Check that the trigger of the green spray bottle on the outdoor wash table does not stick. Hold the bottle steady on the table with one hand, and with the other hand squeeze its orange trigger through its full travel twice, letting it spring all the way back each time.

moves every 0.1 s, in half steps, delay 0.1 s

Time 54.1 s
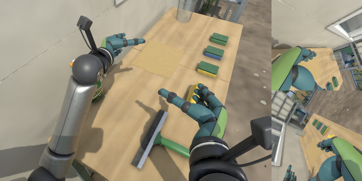C550 R527570313454511588585533541096t515488623i521606624m504606625r487607622l472604602e563624221 L497581378582507556554463425096t515512623i521394624m504394625r487393622l472396602e443631280

hold
Rm500498500
Ri498500500m500481499r500489501l500498501
Ri496500500m500456485r500458494l502476507
Ri495500500m502444462r502436467l506446496
Rm502457456r503447447l507438468
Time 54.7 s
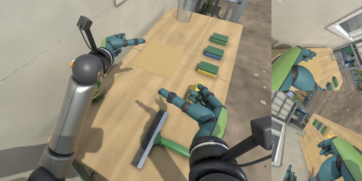C550 R527570313454511588585533541081t515488623i518606624m504563611r488565615l474579609e563624221 L497581378582507556554463425096t515512623i521394624m504394625r487393622l472396602e443631280

Ri498500500m502480467r502475452l504460454
Rm501495486
Rm500498493l501500485
Ri499499500m500500495r500500498l501500494 Lr500501500
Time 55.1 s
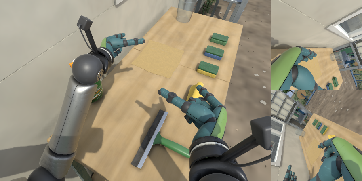C550 R527570313454511588585533541071t515488623i516605624m506543578r490540567l478539564e563624221 L497581378582507556554463425096t515512623i521394624m504394625r487393622l472396602e443631280

Rt500506501i499494501l501500496 L499512488506502499500t500496501i500505501m500505500r500505500l500503502e476514491
Rt500511501i500489501 L498532470513502495500e436534477
R490506508500496498500t500508501i500492501 L494554454523504491500i500505501m500505500r500505500l500503502e401546458
R474516522501492496500t500506500i500494500 L491572441530506489500t500497501i500501500m500501500r500504500l500503502e382550440
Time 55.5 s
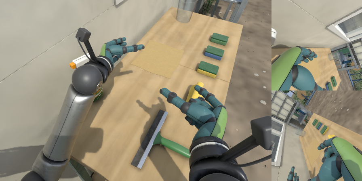C550 R527570313453511588585533541059t515496624i515597625m506543574r490540567l479539560e563624221 L497586374583501556553467422095t515508624i521399625m504398625r488398622l472398604e437634278

R460524533502488491500i500497500r500500499 L487578433532508489500t500489502i500505501m500502500e386542427
R450530542502484489500t500510501i500489501m500500499r500501498l500500499 L485580430532508489500t500497500i500502500m500503500e411534411
R444534545502484489500t500503500i500499500m500500501r500501500l501500500 L479578431531508491500t500493501i500504501e455532387
R443536547504482489500t500501500m500500501l501500500 L471576431529506492500t500485501i500508501m500505500e503530354
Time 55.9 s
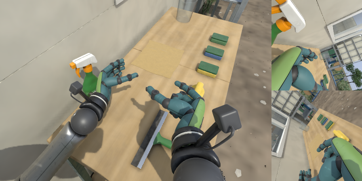C550 R517576321445513583582527550048t515502625i515589626m506543574r490540565l479539559e561624223 L494602359585482549546483413085t515502625i521403626m504401625r488401622l472401605e414643262

R443534547504482489500m500500501r500500501 L456566430520502498500t500503499i500499499m500501500
R445534547502482489500 L444554430511498504500i500497499m500499500
R443534547502482489500e484494522 L431538435500492508500m500498500
R443534549504482489500e487492525 L425528437489488515500
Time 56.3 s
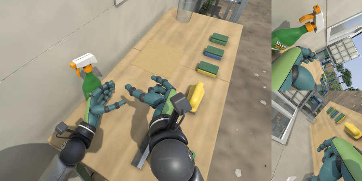C550 R502584333435517574576518563051t515502624i515592625m506543575r490540566l479539560e556625228 L481616342585478547547494412086t515503625i521402625m504402625r488401622l472401605e411647227

R445532547504484489500e485490526 L425518447483484518500e413482449
R443534547502484489500e484490528 L427516458480480521500e422480462
R445534547502482489500e482488531 L437514475482478520500e451484474
R445534547502482489500e483484532 L445518490484476520500e470490486
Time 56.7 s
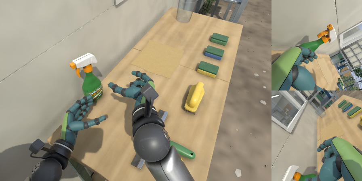C550 R490592343427521565568510573051t515502624i515592625m506543575r490540566l479539560e553622234 L466621333579497561560491421088t515505624i521402625m504402625r488401622l472401605e395643218

R443534549502482489500e479482535 L449522509486472519500e476496511
R445532547504484489500e479480537 L455528528488472519500e481502537
R446532544504484489500 L464530543494472518500e485504554
R453528539502486491500 L474526549497476515500e496506558
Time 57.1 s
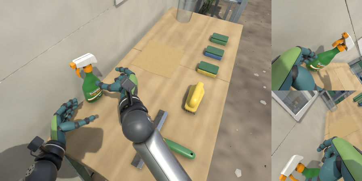C550 R477599353421526556558503581051t515502624i515592625m506543575r490540566l479539560e548618242 L455627338564513575576495436088t515505624i521402625m504402625r488401622l472401605e391643224

R462522533500488492500 L482522547498480511500e512508546
R508494492500502502500 L496504501500498500500
L498504500
hold
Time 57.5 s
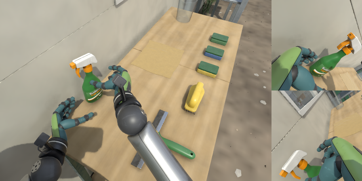C550 R476600354420526554557502582051t515502624i515592625m506543575r490540566l479539560e547617243 L454628339562514577578496438088t515505624i521402625m504402625r488401622l472401605e391643225

hold
hold
R502500500
Le517502486
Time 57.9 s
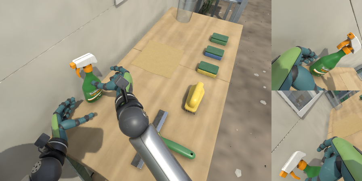C550 R476600354420526554557502582051t515502624i515592625m506543575r490540566l479539560e547617243 L454628339562514577578496438088t515505624i521402625m504402625r488401622l472401605e391643225

Le539506471
R500500500 Le550506465
Le545504470
Le525502482
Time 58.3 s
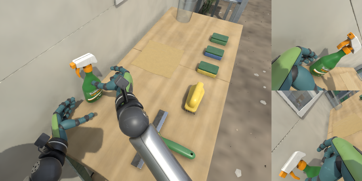C550 R476600354420526555557502582051t515502624i515592625m506543575r490540566l479539560e547617243 L454628339562514577578495438088t515505624i521402625m504402625r488401622l472401605e398644220

hold
hold
R492502508499496496500 L499508523500492502500e507506525
R483504516499492494500 L496516548502482502500e512512553
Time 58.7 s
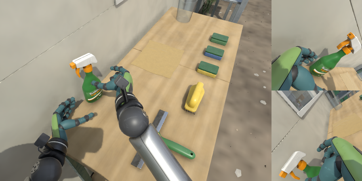C550 R475601354420527554556502583051t515502624i515592625m506543575r490540566l479539560e547616244 L454629341560515579580496440088t515505624i521402625m504402625r488401622l472401605e402645220

R478506521498492492500 L499520560506478501500e513512569
R480506519496492493500 L502520555506476501500e513508571
R483504516499492494500 L504516546504480501500e510506563
R488504513499494496500 L504512536502484502500e505502552
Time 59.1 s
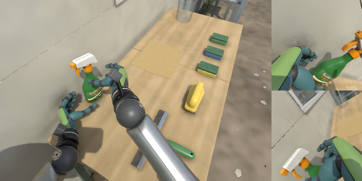C550 R470602359418532548551500586051t515502624i515592625m506543575r490540566l479539560e547611248 L454633353546511588589499454088t515505624i521402625m504402625r488401622l472401605e404647234

R493502506 L502506518502492502500e502500528
Le500500508
hold
hold
hold
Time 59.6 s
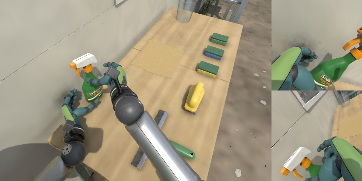C550 R470602359418533547550500587051t515502624i515592625m506543575r490540566l479539560e546610249 L454633356543511590590500457088t515505624i521402625m504402625r488401622l472401605e404647238

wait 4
L506502517500494500500t500494500i500505500m500505500r500505500l500502501e504500528
L512504536500490500500e512498553
L514504544500490500500t500494500i500505500m500505500r500505500l500502501e524498552
L510504539500490500500t500495500i500505500m500505500r500505500l500503501e533498538
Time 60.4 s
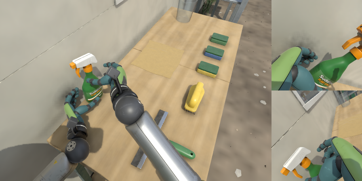C550 R470602359418533547550500587051t515502624i515592625m506543575r490540566l479539560e546610249 L455634361539511592592500461078t515500624i521407625m504406625r488405622l472402606e407646246

L507502521t500494500i500505500m500505500r500505500l500503501e523500520
L504500507t500494500i500505500m500505500r500505500e510500506
Lt500495500i500505500m500505500r500505500l500504502e502500502
Lt500495500i500505500m500505500r500505500l500508502
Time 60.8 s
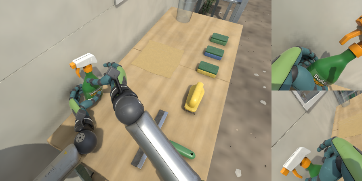C550 R470602359418533547550500587051t515502624i515592625m506543575r490540566l479539560e546610249 L456634365535510593593500464066t515493624i521412625m504412625r488411622l472406607e410646249

Lt500495500i500505500m500505500r500505500l500511502
Lt500495500i500505500m500505500r500505500l500507501
Lt500496500i500505500m500505500r500505500l500505500
Lt500496500i500505500m500505500r500505500l500505500
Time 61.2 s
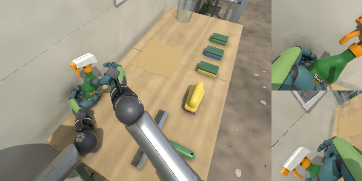C550 R470602359418533547550500587051t515502624i515592625m506543575r490540566l479539560e546610249 L456634365535511593593500464055t515488624i521418625m504417625r488417622l472416609e410646249

Lt500496500i500501500m500505500r500505500
L500500500t500496500i500499500m500499500r500505500l500505500
Lt500501500i500501500m499500500r500505500l500504500
R483506508 Lt500492499i500505499m500502499r500501500
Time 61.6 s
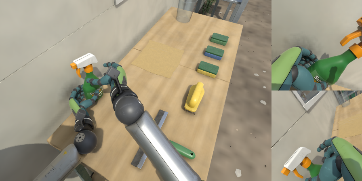C550 R470602359418533547550500587051t515502624i515592625m506543575r490540566l479539560e546610249 L456634365536511593593500464050t515485624i521420625m504420625r488422622l472422609e410646249

R463514518e473490518 Lt501482497i500511499m500506499r500502500
R452518523e473478528 Lt502473495i500514498m500508499r500504499
R454518524e474470530
R460516523e475472528 Lt502474494i499514497m500508498l500503500
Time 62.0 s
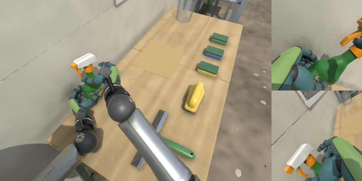C550 R462605363418533547550500587051t515502624i515592625m506543575r490540566l479539560e541606255 L456634365536511593593500464045t515483624i521423625m504422625r487423622l472424609e410646249

R469512519e480476523 Li499515497m501509498
R478508513e485480516 Lt501474494
R483506508e490486510
R491502504
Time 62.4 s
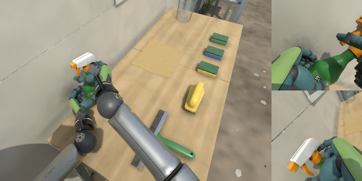C550 R456608367418533547550500587051t515502624i515592625m506543575r490540566l479539560e537602258 L456634365535511593593500464045t516483625i520424625m504423625r487424621l472427609e410646249

R496500501
hold
hold
R500500502t500505500i500494500
R503498505t500510500i500489500e506486507 Lt499474494i500514498m500507499
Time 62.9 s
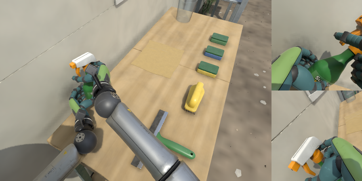C550 R455608367418533547550500587050t515502624i515591625m506543575r490540566l479539560e537602258 L456634365536511593593500464045t517483625i520424625m504423625r487424621l472427609e410646249

R504498507t500512500i500487500e508480508
R503498505t500511500i501487500e508482507
R503498505t500498500i501487500e506484507
R506498507t500506500i501494500m500500499e506484507
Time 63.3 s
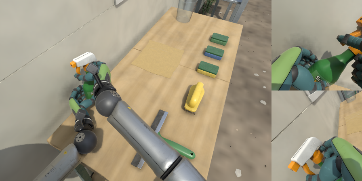C550 R455608368418533547550501587037t516508625i515578625m506543575r490540566l479539560e538598260 L456634365536511593593500464045t517483625i521423625m504423625r487424621l472427609e410646249

Rt501525497i503480496m500500497r500500497l500500498
Rt503544490i505469490l500500497 L500502498500498500500
Rt504545488i505464487m500500497r500500497 Lt498474493
Rt505540486i505461483m500500497r500500497l501500497 L500500500
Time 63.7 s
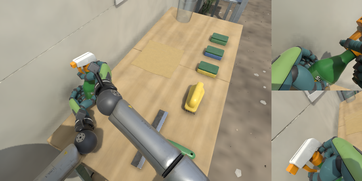C550 R456608369418533547550501587022t514520624i517572625m506543572r490540563l479539557e538597261 L456634365535510593594500465045t516483625i521424625m504423625r487424621l472427609e411646249

Rt506538487i504460483m500500497r500500497
Rt507538486m500500497l501501498
Rt508537487i506462484m500500497r500500497l500500498
Rt508534488i505464486m500500497l500500498
Rt508532490i505466488m500500497r500501497l500500498
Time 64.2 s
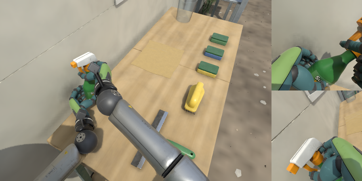C550 R456608369418532547550501587021t513521624i515572625m506544568r490540560l479540554e538597261 L456634365535511593594500465045t516483624i521424625m504423625r487424621l472427609e411646249

Rt508536487i507462485m500500497l500501498
Rt509538486i508460483r500501498
Rm500501498r500501498l500501499
Rl500501499
Rr499501499
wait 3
R502496498
hold
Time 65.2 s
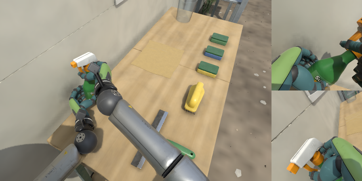C550 R456608369418532547550500587022t513521624i514571625m506545563r490542556l478541551e538597260 L456634365535511593594500465045t516483624i521423625m504423625r487423621l472427609e410646249

Rt510538486i507461484r500501499l500501500
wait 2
R500496498t505520495i502479494
R497496497t499500500i499500500r500499500l500499500e507488505 Lt498474494m500508498r501503500
R497496495t499499500i499501500e510484506
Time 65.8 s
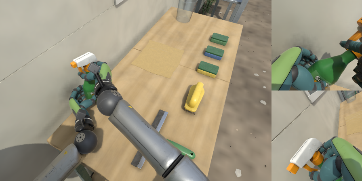C550 R456608369418532547550500587022t512521624i514572625m506545563r490543556l478542551e539597261 L456634365535511593594500465045t516483624i521424625m504423625r487423621l472427609e410646249

R496498493t501499500i500501500e509486504
R499500494t502503500i501498500e507488503
R499500496t502504500i501498500e505490503
R500500498t502499500i501503500m500499504r500500503l501499503e504492501
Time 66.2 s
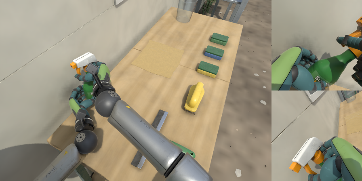C550 R455608367418532547550501587035t512511624i513579625m506545563r490542556l477541551e540594261 L456634365535511593594500465045t515483624i521424625m504423625r488423622l472427609e411646249

Rt503495500i502509500m500500506r500499503
Rt504490500i503514500m500500506r500499507l501499506
R500500500i503514500m500500506l501499505
Rt501496500i503511499m500499505l500500503
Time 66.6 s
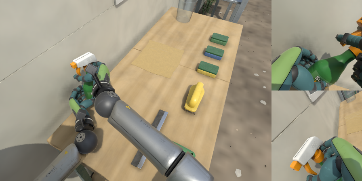C550 R455608367418533547550501587043t515507624i514586626m506544568r490541559l478540554e540594261 L456634365535510593594500465045t515483624i521424625m504423625r488423622l472427609e411646249

Rt500504500i502501500m500499504r500500504l501499503
R502498502t499511500i500490500
R505496503t499512500i500488500
R505496505t499511500i500489500l500500501
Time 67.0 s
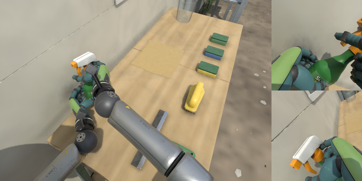C550 R455608367418533547550501587041t515509624i514587626m506543574r490540566l479539559e540594261 L456634365535511593594500465044t515483624i521424625m504423625r488424622l472427609e411646249

R503498505t499500500i501490500
R503498505t500498500i501491500
R505498505t501515498i503486498m500500499r500500499l500500499
R503498503t503535493i504475494m500500497r500500497l501500497
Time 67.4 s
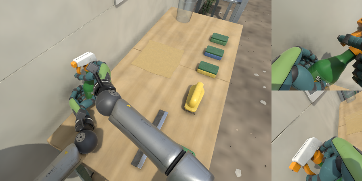C550 R456608368418533547550501587038t515507624i514577626m506543574r490540566l479539560e540593262 L456634365535511593594500465044t515483624i521424625m504423625r488424622l472427609e411646249

Rt504548487i506464488
Rt505541488i505465488m500500497r500500497l501501497
Rt506538487i505459483m500500497r500500497l501501497
Rt506538486m500500497
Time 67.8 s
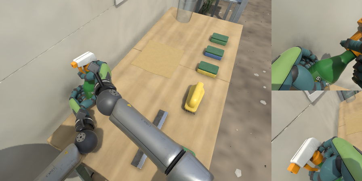C550 R456608369418533547550501587022t513521623i517574625m506543570r490540563l479539556e540593262 L456634365535510593594500465044t515482624i521424625m504423625r488424622l472427609e411646249

Rm500500497r500500497l500500498
Rt506530491i504469490
R500496498t502510498i501489498m500500501r500500501l500500501
R499498494t500499500i500501500
R497498495t500499500i499501500
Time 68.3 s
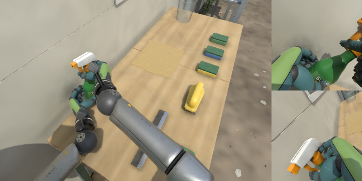C550 R456608369418532547550501587023t512520624i516574625m506543568r490540560l479540555e540594262 L456634365535510593594500465044t515482624i521424625m504423625r488424622l472427609e411646249

R497498495t501500500i501500500
R497500495t500503500i501499500
R497500495t501501500i501501500m500500501r500500501
Rt502495500i501507500m500500503r500500502l500500502
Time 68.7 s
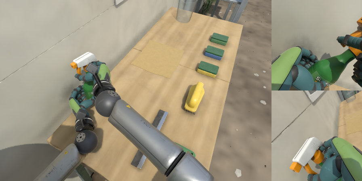C550 R455608367418532547550501587035t512512624i515580626m506543569r490540562l479540556e540594261 L456634365535511593594500465044t515482624i521424625m504423625r488424622l472427609e411646249

Rt503490500i501513500m500500504
Rt503489499i501513499m500500504r500500502
Rt501494500i501511499r500500502l500500502
R504500499t500499500i501507499r500500502 Lt500475494i500514497r499503500
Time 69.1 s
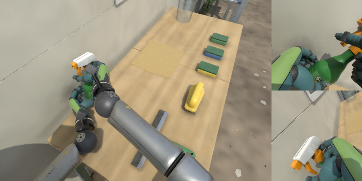C550 R455608367418533547550501587050t515502624i514592625m506543573r490540564l479540557e540594261 L456634365535510593594500465044t515482624i521424625m504423625r488424622l472427609e411646249

R517500494t500502500i502505499r500500502
R536500486t500502500
R553498472i501500500l501499501e561498479
R569492460i499495501e579492468
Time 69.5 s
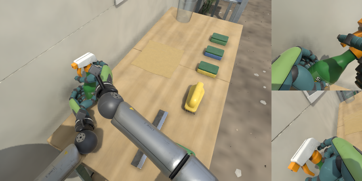C550 R460608365418533547550500587052t515503624i516597624m506543574r490540566l478540559e547595258 L456634365535511593594500465044t514483624i521424625m504423625r487424622l472427609e411646249

R578476454i499493501e588484462
R579464450e589476458 Lt502474494r500504500
R572460456e579470460
R556464465e561470468
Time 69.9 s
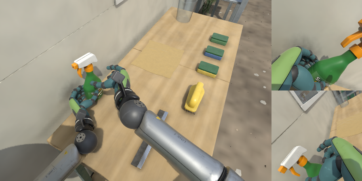C550 R477602355418533547550500586049t515503624i515591625m506543574r490540566l479539560e566590250 L456634365535511593594500465044t514483624i521424625m504423625r487424622l472427609e410646249

R529480481500498500500
R509492494
hold
hold
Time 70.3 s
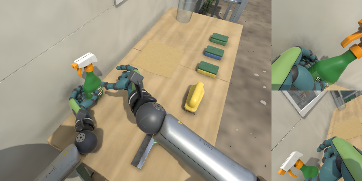C550 R482598351418533547550500587048t515503624i515591625m506543574r490540566l479539560e570588248 L456634365535511593594500465044t514483624i521424625m504423625r487424622l472427609e410646249

Lt503474494r500505499
hold
R500502502
R500504502
hold
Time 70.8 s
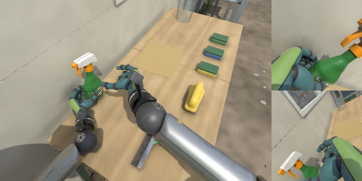C550 R482598351418533547550500587048t515503624i515591625m506543574r490540566l479539560e570588248 L456634365535511593594500465044t515483624i521424625m504424625r487424622l472427609e411646249

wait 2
Lt501487498i500507499m500504499r500502500
Lt499500500i500501500m500501500r500500501
Lt500501500i500499500m500499500r500499500l500499500
Lt500501500i500498500m500498500r500498500l500498500
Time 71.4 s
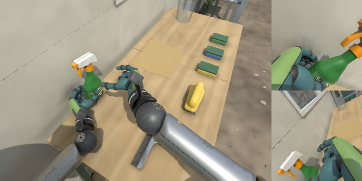C550 R482599351418533547550500587048t515503624i515591625m506543574r490540566l479539560e570588248 L456634365535511593594500465045t515484624i521424625m504424625r487424622l472427609e411646249

Lt501501500i500497500m500497500r500497499l500497500
Lt501501500i500497500m500497500r500497500l500496500
Lt501508500i500492500m500492500r500491500l500487500
Lt500512500i500487500m500487500r500487500l501487500
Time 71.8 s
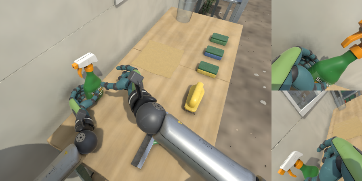C550 R482599351418533547550500587048t515503624i515591625m506543574r490540566l479539560e570588248 L456634365535511593594500465053t515488624i521420625m504419625r487420622l472420610e411646249

Lt500516500i500483500m500483500r500483499l501486498
Lt500514500i500486500m500486500r500485499l500490497
Ll499490496
hold
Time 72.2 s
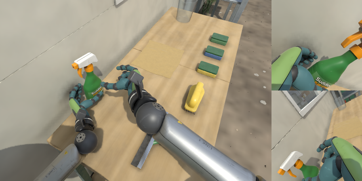C550 R482599351418533547550500587048t515503624i515591625m506543574r490540566l479539560e570588248 L456634365535511593594500465087t515504625i521402626m504402625r487402621l473406607e411646249

hold
hold
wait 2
L497500495500498500500
L492500483500492500500e497500495
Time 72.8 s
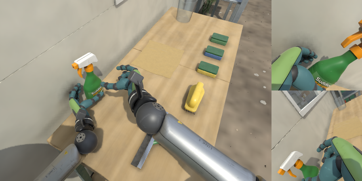C550 R482599351418533547550500587048t515503624i515591625m506543574r490540566l479539560e570588248 L456634365534511593594500466090t515506625i521401625m504401625r487400621l472400605e411646248

L486494464500482500500e493500495
L484486444500472500500e493500497
L489476431500466500500e503500503
L500466426500464500500e522500507
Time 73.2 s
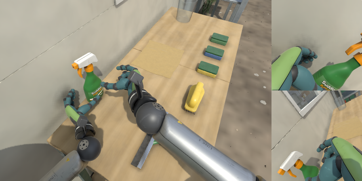C550 R482599351418533547550500587048t515503624i515591625m506543574r490540566l479539560e570588248 L452632356519511598598500481090t515506625i521401625m504401625r487400621l472400605e409646247

L511462438500468500500e543502501
L516466453500476500500e551502497
L514476472500486500500
L508490490500494500500
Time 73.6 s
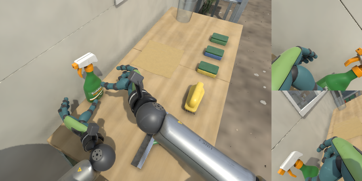C550 R482599351418533547550500587048t515503624i515591625m506543574r490540566l479539560e570588248 L454625343498511599600500502090t515506625i521401625m504401625r487400621l472400605e418647247

hold
hold
hold
hold
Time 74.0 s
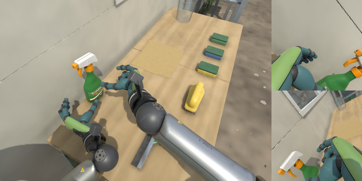C550 R482599351418533547550500587048t515503624i515591625m506543574r490540566l479539560e570588248 L454624343497511599600500502090t515506625i521401625m504401625r487400621l472400605e419647247

hold
hold
hold
hold
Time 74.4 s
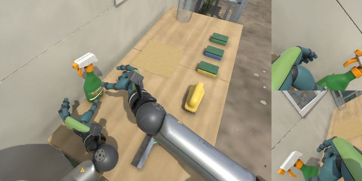C550 R482599351418533547550500587048t515503624i515591625m506543574r490540566l479539560e570588248 L454624343498511599600500502090t515506625i521401625m504401625r487400621l472400605e419647247

hold
hold
hold
hold
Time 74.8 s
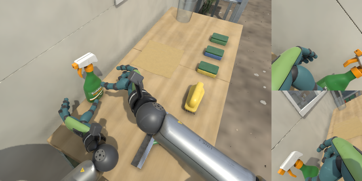C550 R482599351418533547550500587048t515503624i515591625m506543574r490540566l479539560e570588248 L454624343498511599600500502090t515506625i521401625m504401625r487400621l472400605e419647247

done
